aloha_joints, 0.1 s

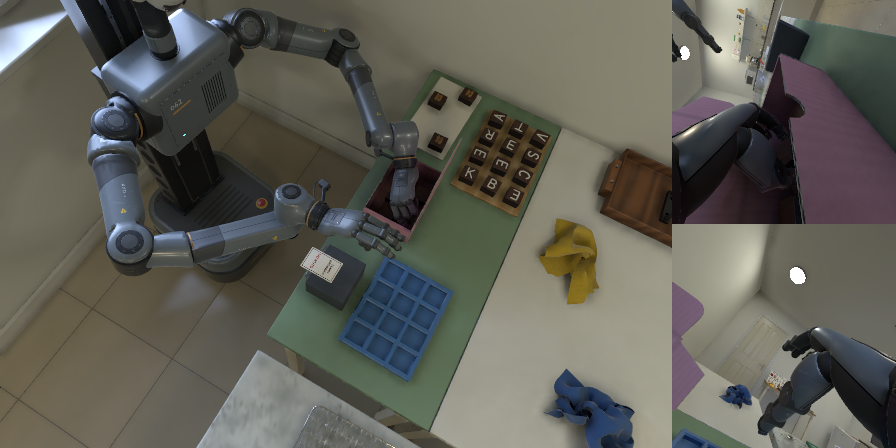R joints 73 55 -77 101 -21 -54 109, 722 -42 245, 85 14 -50, 50 7 86, 96, tips 17 -13 122, 29 106 123, 6 107 125, -18 107 121. L joints 42 56 -40 97 74 -38 -45, 703 172 24, 57 -1 -82, -27 94 -20, 24, tips 16 -15 123, 25 -68 125, 6 -44 67, -13 -42 60. Torso joints 477. Base. Camera 847 -447 1197, -22 36 -91, 79 61 5
[0.726, 0.970, -0.706, 1.690, 1.284, -0.661, -0.790, 0.25, 0.016, -0.015, 0.123, 0.025, -0.068, 0.125, 0.006, -0.044, 0.067, -0.013, -0.042, 0.060, 1.276, 0.964, -1.348, 1.759, -0.359, -0.944, 1.895, 1.00, 0.017, -0.013, 0.122, 0.029, 0.106, 0.123, 0.006, 0.107, 0.125, -0.018, 0.107, 0.121, 0.477, 0.000, 0.000, 0.000]

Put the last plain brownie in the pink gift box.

[0.733, 0.982, -0.694, 1.700, 1.300, -0.673, -0.787, 0.27, 0.016, -0.014, 0.123, 0.025, -0.069, 0.125, 0.006, -0.044, 0.067, -0.013, -0.042, 0.059, 1.304, 0.866, -1.357, 1.716, -0.340, -0.995, 1.863, 1.00, 0.017, -0.013, 0.122, 0.029, 0.106, 0.124, 0.006, 0.107, 0.125, -0.018, 0.107, 0.121, 0.478, 0.000, 0.000, -0.001]
